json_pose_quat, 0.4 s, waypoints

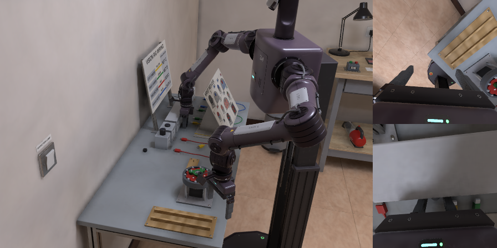R 332 -581 16, 0 0 -100, -35 -94 0, 38. L 328 320 171, -1 0 -100, 36 -93 0, 109. Base. Camera 608 1370 1069, -13 -87 -47, -99 13 3
{"right": {"position": [0.332, -0.581, 0.016], "rotation": [0.002, 0.984, -0.176, 0.001], "gripper": 0.038}, "left": {"position": [0.328, 0.320, 0.171], "rotation": [0.002, 0.983, 0.182, -0.004], "gripper": 0.109}, "base": [0.000, 0.000, 0.000]}

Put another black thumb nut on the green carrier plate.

{"right": {"rotation": [-0.001, 0.984, -0.180, 0.003], "gripper": 0.000}, "left": {"rotation": [0.002, 0.983, 0.183, -0.003]}}
